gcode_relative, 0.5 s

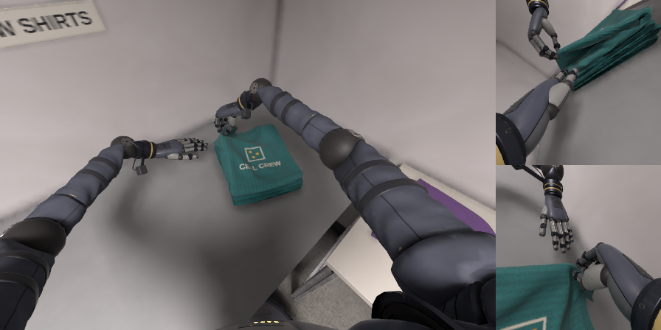R 713 -13 150, 5 12 -99, 40 91 14, 0, tips 16 46 121, 20 61 126, 4 59 125, -13 55 122, -27 56 109. L 663 157 54, 16 -28 -95, -32 89 -31, 30, tips 56 -104 74, 27 -144 96, 4 -153 102, -17 -145 97, -40 -123 85. Base. Head -9 49. Camera 128 -12 613, 65 -10 -75, -15 -99 0

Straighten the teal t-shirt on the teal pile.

T1 G91 G1 X-0.6 Y6.9 Z-5.3 A0.5 B0.0 C0.9 S0.0
T2 G91 G1 X-3.2 Y7.2 Z4.4 A0.6 B0.4 C0.5 S29.5
